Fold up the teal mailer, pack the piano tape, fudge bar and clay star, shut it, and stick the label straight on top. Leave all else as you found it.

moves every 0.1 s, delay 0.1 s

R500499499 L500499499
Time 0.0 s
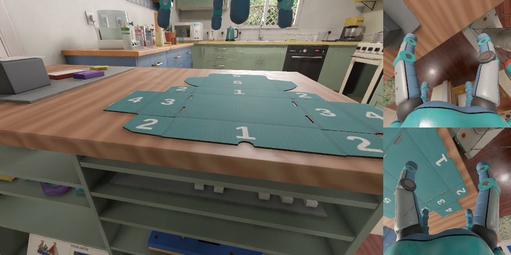C527 R508493310499600500400499499126t500427623i572500623m500572623r428500623e578450295 L416478312500600500600500502126t500573623i573500623m500427623r427500623e370438257 E499527

B500500498
B499500493
B499500484
B499500476
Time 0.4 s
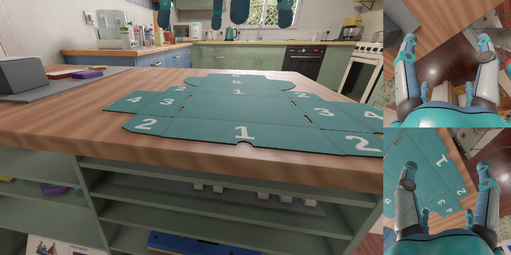C527 R508493310500600500400500499126t500427623i572500623m500572623r428500623e578450296 L416478312500600500600500502126t500573623i573500623m500427623r427500623e369438257 E499527

R501498499 L501498499 B498499469
B497498463
B497497456
L501499500 B497495450
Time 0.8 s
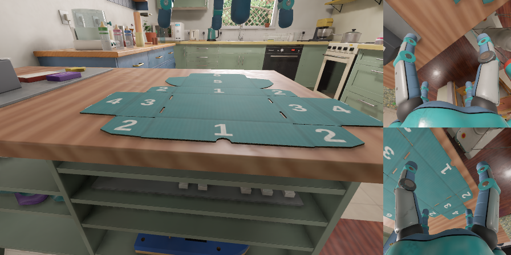C527 R508493310499600500400500499126t500427623i572500623m500572623r428500623e577450297 L416478312500600500600500502126t500573623i573500623m500427623r427500623e369438256 E499527

R501499500 L501499501 B496494444
B495492438
B495490431
L501499500 B495488426
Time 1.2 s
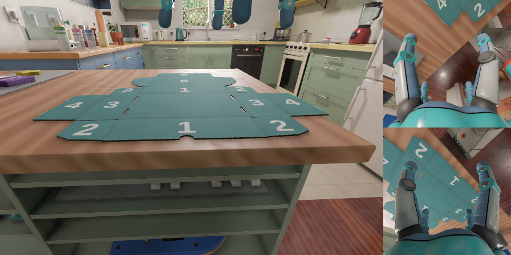C527 R508493310500600500400500499126t500427623i572500623m500572623r428500623e577450298 L416478312500600500600500502126t500573623i573500623m500427623r427500623e369438255 E499527

B495486421
R501499500 B495484417
B495481415
B495478412
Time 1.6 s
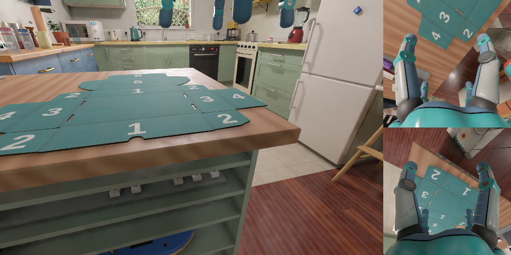C527 R508493310499600500400500499126t500427623i572500623m500572623r428500623e577450298 L416478312500600500600500502126t500573623i573500623m500427623r427500623e369438255 E499527

L501499500 B496476408
B497474404
R501499500 B499471403
B500469407
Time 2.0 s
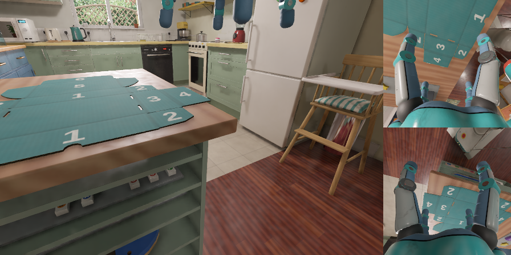C527 R509493310500600500400500499126t500427623i572500623m500572623r428500623e579450295 L416478312500600500600500502126t500573623i573500623m500427623r427500623e370438258 E499527

B500466418
B499463429
B499460431
B498457430
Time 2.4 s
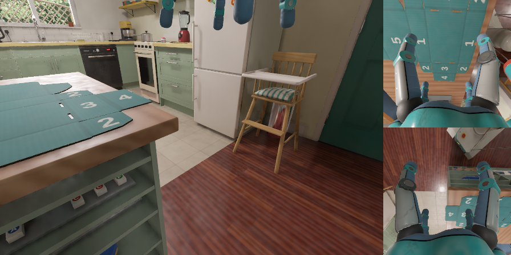C527 R508493310500600500400500499126t500427623i572500623m500572623r428500623e579450296 L416478312500600500600500502126t500573623i573500623m500427623r427500623e370438258 E499527

B498455435
B498453441
B499451445
L501499500 B499448456
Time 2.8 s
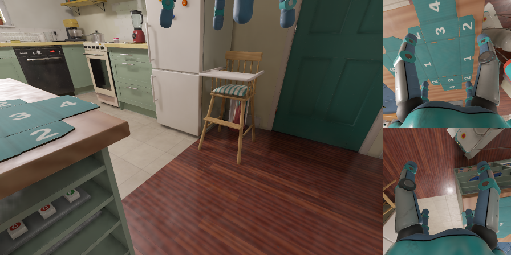C527 R508493310500600501400500499126t500427623i572500623m500572623r428500623e577450297 L416478312500600500600500502126t500573623i573500623m500427623r427500623e369438255 E499527

B499446469
B498445474
B497443475
B497442475
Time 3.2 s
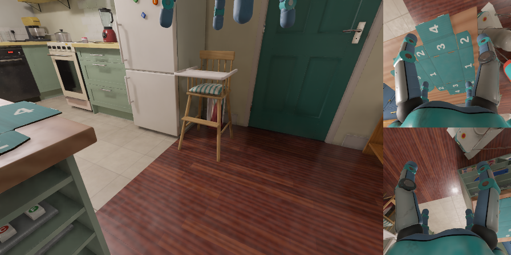C527 R509493310499600500400499499126t500427623i572500623m500572623r428500623e579450295 L416478312500600500600500502126t500573623i573500623m500427623r427500623e370438258 E499527

B497442474
R501499501 B498440489
R499500501 L499499500
hold
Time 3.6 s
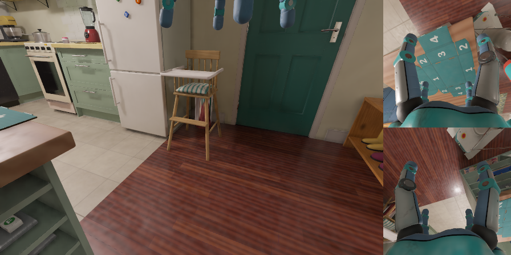C527 R509493310499600500400499499126t500427623i572500623m500572623r428500623e579450294 L416479312500600500600500502126t500573623i573500623m500427623r427500623e370438257 E499527

hold
hold
hold
hold
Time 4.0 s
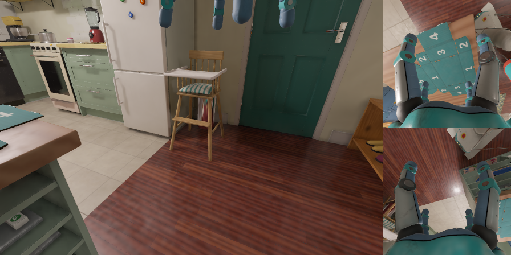C527 R508493310499600500400500499126t500427623i572500623m500572623r428500623e579450295 L416478311500600500600500502126t500573623i573500623m500427623r427500623e370438257 E499527

hold
L500499500
hold
hold
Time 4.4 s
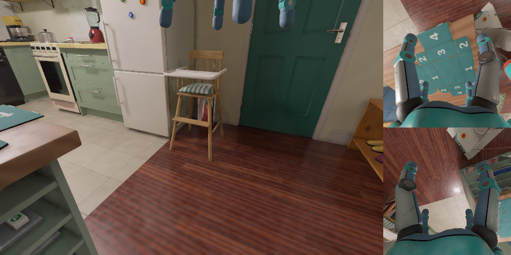C527 R508493310500600500400500499126t500427623i572500623m500572623r428500623e579450295 L416478312500600500600500502126t500573623i573500623m500427623r427500623e370438258 E499527

B498500500
B488500502
B472500500
B456500501
